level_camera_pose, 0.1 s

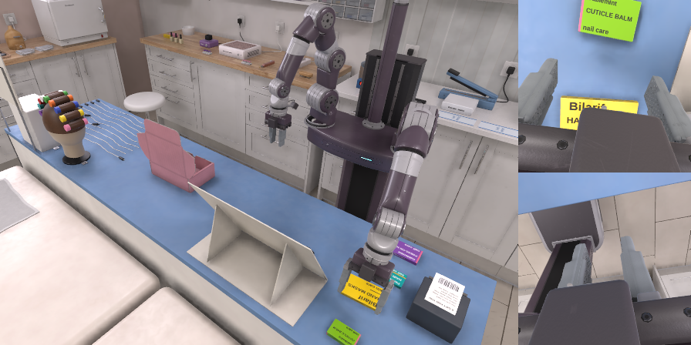R 84 677 1211, 1 100 1, -78 0 62, 34. L 278 776 554, -21 94 -26, -79 0 62, 94. Base. Camera 860, 1 57 82, 100 -2 0
R521669553501600501422500562034 L570694389479594474421500562094 B500500500

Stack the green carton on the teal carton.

L560700376475591468421500561094
